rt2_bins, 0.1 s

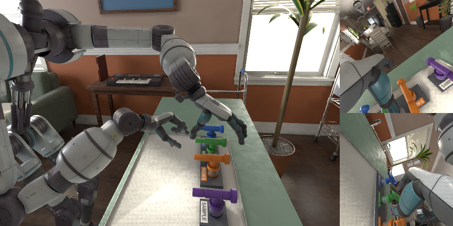R 639 -8 143, 70 0 -71, 36 86 36, 34, tips 21 21 153, 21 96 155, 8 55 92. L 774 -86 194, 3 -1 -100, -99 10 -3, 119, tips 21 27 144, 30 -143 145, 6 -144 146. Base. Camera 702 -713 592, -14 89 -43, 99 14 -3

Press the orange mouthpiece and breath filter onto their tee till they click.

0 128 128 128 128 128 128 183 128 128 128 128 128 128 128 128 128 130 128 138 128 128 128 0 128 128 128 128 128 128 128 128 128 128 128 128
